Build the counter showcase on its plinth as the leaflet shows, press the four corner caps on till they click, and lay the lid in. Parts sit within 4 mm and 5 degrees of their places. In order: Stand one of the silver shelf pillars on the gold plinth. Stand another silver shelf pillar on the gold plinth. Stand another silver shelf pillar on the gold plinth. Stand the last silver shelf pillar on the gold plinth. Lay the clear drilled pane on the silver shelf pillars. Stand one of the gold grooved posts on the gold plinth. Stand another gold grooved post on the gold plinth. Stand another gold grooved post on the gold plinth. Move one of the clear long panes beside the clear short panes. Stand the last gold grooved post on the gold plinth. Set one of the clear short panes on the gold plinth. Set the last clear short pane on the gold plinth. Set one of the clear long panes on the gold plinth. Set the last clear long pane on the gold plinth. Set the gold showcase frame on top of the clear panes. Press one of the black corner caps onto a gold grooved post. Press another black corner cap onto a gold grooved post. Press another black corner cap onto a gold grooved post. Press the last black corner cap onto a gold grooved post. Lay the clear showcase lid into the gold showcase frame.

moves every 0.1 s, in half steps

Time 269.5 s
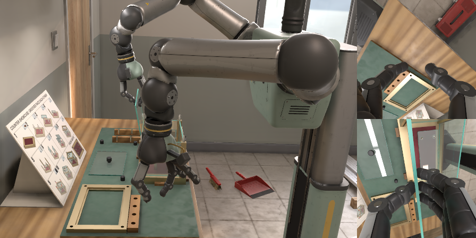C519 R472595577522598503598478504000t500492644i523507646m500508646r477508646e513499621 L497610441500600501421500438026t500523645i523398629m500479646r477401632e560525407

R509496505496500534500
R506496502498500522500
hold
hold
hold
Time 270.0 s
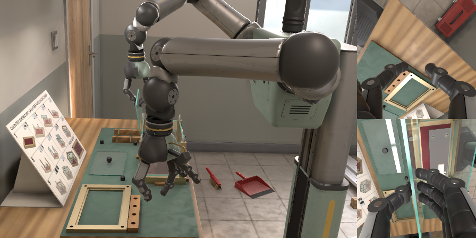C519 R472595577505600501600495504000t500491645i523506646m500507646r477508646e517498630 L497610442500600501421500438026t500523645i523398629m500479646r477401632e560525407

R503498503499500502500
R507498504
R512498503500500500500
R514498502499500496500
R516498503500500492500
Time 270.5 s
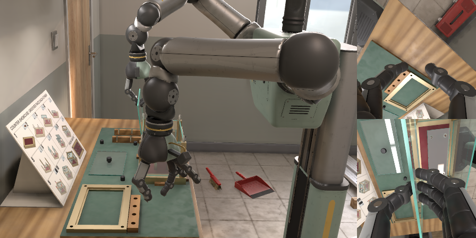C519 R474595577506600501600494504000t500491645i523506646m500507646r477508646e517498631 L497610442500600500421500438026t500523645i523398629m500479646r477401632e560525407

R516498503500500492500
R516500503
R518500503501500498500
hold
hold
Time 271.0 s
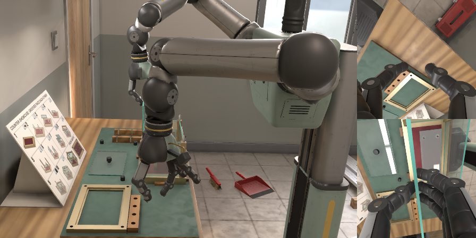C519 R477595577510599501599490504000t500491645i523506646m500507646r477508646e517498631 L497610442500600500421500438026t500523645i523398629m500479646r477401632e560525407

hold
hold
R504516501
R506534502
R503548503e482522497
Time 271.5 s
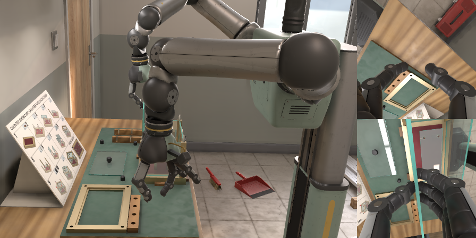C519 R478599577510599502599490504000t500491645i523506646m500507646r477508646e516500631 L497610442500600501421500438026t500523645i523398629m500479646r477401632e560525407

R501554502e477536502
R503558503e473550507
R503560503
R501558502
R503558503
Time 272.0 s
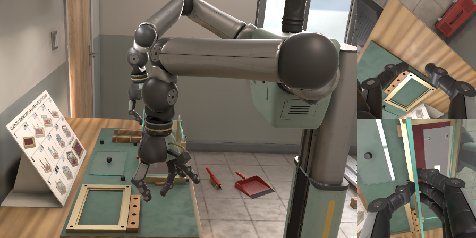C519 R477616577511599501599489504000t500491645i523506646m500507646r477508646e510511632 L497610442500600500421500438026t500523645i523398629m500479646r477401632e560525407

R504552501
R504542501
R503530503498500501500e488534505
R503518503e491532510
R503508503
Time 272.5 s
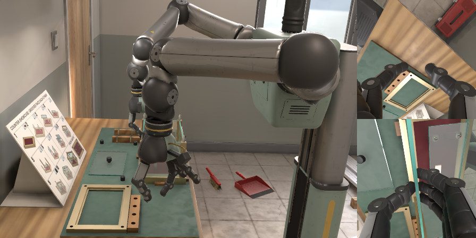C519 R478626577510599500599490504000t500491645i523506646m500507646r477508646e507519633 L497610442500600501421500438026t500523645i523398629m500479646r477401632e560525407

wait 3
Rt500515493i500488494m500492497r500491496
Rt500505498i500496498m500497499r500497499
Rt500499500i500501500m500501500r500501500
hold
Rt500499500r500501500
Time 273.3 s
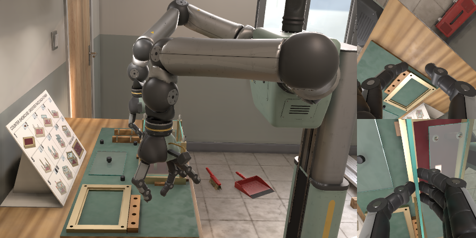C519 R478627577510599500599490504002t500489645i523508646m500509646r477510646e507520633 L497610442500600501421500438026t500523645i523398629m500479646r477401632e560525407

Ri500501500m500501500
Rt500497500i500503500m500503500r500503500
Rt500493500i500508500m500507500r500506500
Rt500491499r500507500
Rt500494500r500504500
Rt500497500r500502500
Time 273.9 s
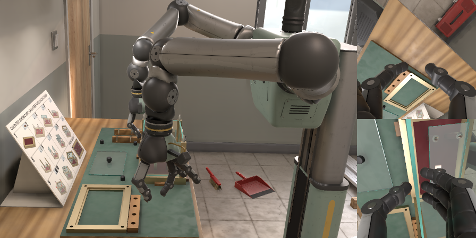C519 R478627577510599500599490504016t500482645i523515646m500515646r477516646e507520633 L497610442500600500421500438026t500523645i523398629m500479646r477401632e560525407

hold
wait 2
Lt500502501m500497501
Lt500515505m500485504
Lt500530505m500466504
Lt500543501m500455500r500497498
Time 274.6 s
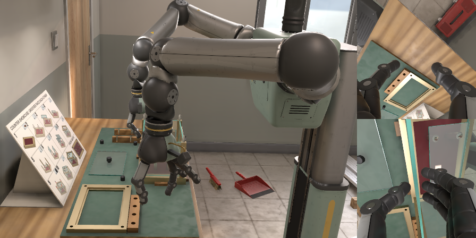C519 R478627577510599500599490504017t500482645i523516646m500516646r477516646e507520633 L497610442500600500421500438064t500540650i523398629m500458651r477401632e560525407

Lt500540497m500461496
Lr500496497
Lt500515496m500489497r500498498
Lt500509497
hold
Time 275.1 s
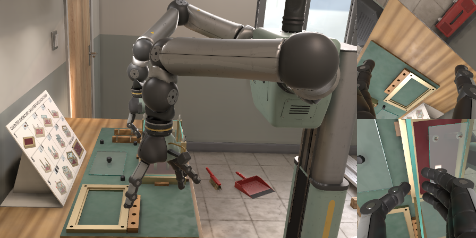C519 R478627577510599500599490504017t500482645i523516646m500516646r477516646e507520633 L497610442500600500421500438126t500574646i523398629m500426646r477399631e560525407

R502490501 Lt500503499r500498498
R502474501 Lr500497497
R501464502
R503462503
R503466503
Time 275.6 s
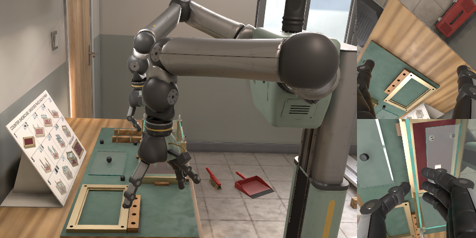C519 R478619577510600500599490504017t500482645i523516646m500516646r477516646e508516634 L497610442500600500421500438126t500576645i523398629m500426646r477400631e560525407

R502472501
R502482501
hold
R501498502
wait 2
Rt500497501i500505502m500503501r500505502
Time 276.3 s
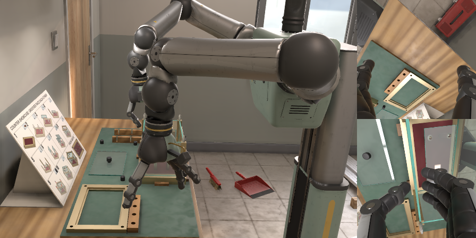C519 R478616577510599500599490504017t500482645i523516646m500516646r477516646e509514634 L497610442500600500421500438126t500576645i523398629m500426646r477400631e560525407

Rt500484505i500518504m500517504r500518504
Rt500464506i500549503m500537505r500549503
Rt500454502i500568491m500547501r500568490
Rt500457496i500560484m500543496r500560484
Rt500472494i500536484
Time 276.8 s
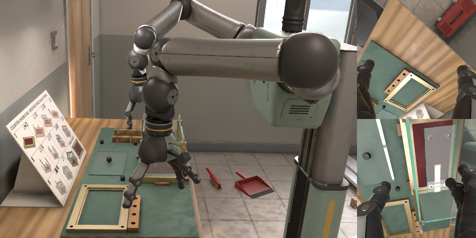C519 R478616577510599500599490504103t500441650i523580645m500561650r477579644e509514634 L497610442500600500421500438126t500576645i523398629m500426646r477400631e560525407

Rt500482494i500517489r500517490
Ri500513490r500511492
Rt500495498r500509493
R502488501500506500500t500502499m500497499 L499502504500498500500t500496500m500504500r500498498
R502470501500514500500t500507500m500493500r500504497 L493508510500492500500t500493500m500507500
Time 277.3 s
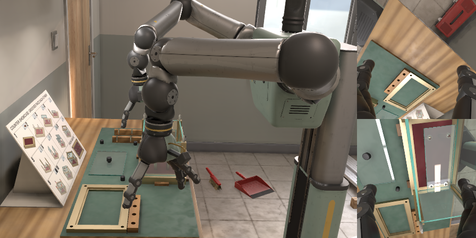C519 R478615577510599500599490502126t500426645i523602630m500573647r477601631e509514634 L497610442500600501422500438126t500575645i523398629m500427647r477400631e560525407

R501460496500522500500t500510500m500490500 L489514516500490500500t500490500m500510500
R497458489500528500500t500511500m500490500 L487514517500490500500t500490500m500510500
R489468482500530500500t500509500m500490500 L487514515502488501500t500491500m500511500
R483482472500530500500t500508500m500490500 L487514515502488501500t500492500m500511500
R479492465500530500500t500506500m500489500 L487514515502490499500t500494500m500511500
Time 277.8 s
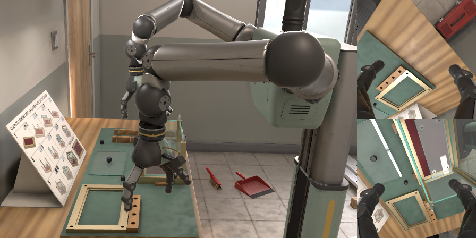C519 R475607573510599498597490477100t500440645i523602629m500558647r477603629e510512632 L493614446500600501429501430101t500561646i523398629m500443647r477400632e555525409

R478498462500530500500t500506500m500489500 L485514514501490498500t500494499m500511500
R476498460500530500500t500506499m500489499 L487514515500490500500t500494499m500512498
R476498460500530500500t500507499m500489494e484506456 L487514517502488501500t500493499m500512493
R478498462499530502500t500508500m500489490 L487514517502488501500t500492500m500512489
R476498462499530502500t500508499m500489486 L487514515500490500500t500491500m500510486
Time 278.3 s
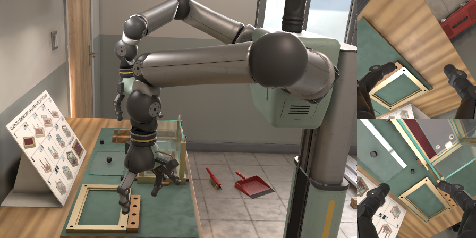C519 R468606561509599495586490450074t500448645i523602629m500540642r477603629e506514622 L488619449501600503437503423073t500553645i523398629m500462641r477400632e549526412

R476498462499528502500t500509497m500490489 L487514515500490500500t500491497m500510490
R476500462499528502500t500509493m500490493 L487514517502490501500t500490493m500509494
R476500462499530502500t500509490m500496497e490508455 L487514517502488501500t500491490m500504498
R476498460500530500500t500509487m500497499e496498451 L487514517500488500500t500490488m500503500
R478498462500530500500t500510489m500498500e494500448 L487514515500490500500t500491489
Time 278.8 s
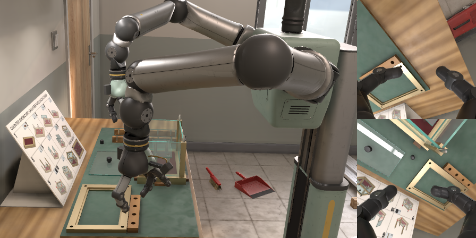C519 R461607550508599493569490428048t500463636i523602629m500528630r477603629e503516611 L484624453501600503445503416048t500538636i523398629m500472631r477400632e544528415

R477498464499530502500t500509493 L489514516502490501500t500490493
R476498462499530502500t500503501m500497499 L489514518502490501500t500497501m500503499
R476498462499528502500t500501504i500496503m500489496r500497502 L487514517500490500500t500500504i500503503m500508497r500499499
R476500460499528502500t500496501i500501500m500499500r500499500 L485514514500488500500t500504501i500499500m500501500r500497497
R478504462499530502500t500501498m500502501r500501499 L487514515500488500500t500499498m500498501
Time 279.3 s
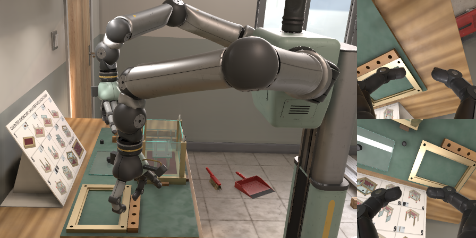C519 R453606538505600491546490412034t500469631i523600631m500521628r477600631e501519598 L480628457501600504454504411036t500532632i523398630m500478629r477401632e539530418

R480518467499530502500 L487514515502490501500i500499499
R483538472499530502500 L487512517502490501500
R489558480500526500500t500503499 L487514517500490500500t500498499m500499500
R495574490499520502500t500503500 L487514517500488500500t500497500i500498498r500497498
R500582500499514502500 L487514517500488500500t500497500
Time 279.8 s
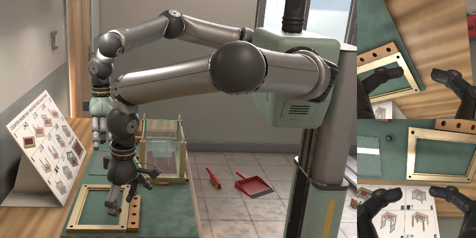C519 R449619531502600491522491403037t500471629i523602629m500525630r477603629e499529590 L476633461501600505463505407038t500530629i523399631m500474631r477400632e534532421

R503584503499512502500 L487514515502490501500r500496497
R503584503499512502500 L487512515502490501500r500498498e480504519
R504582501500512500500 L489514516500488500500
R503576503500512500500 L487514517500490500500
R503564503499510502500 L487516515502490499500r500498498
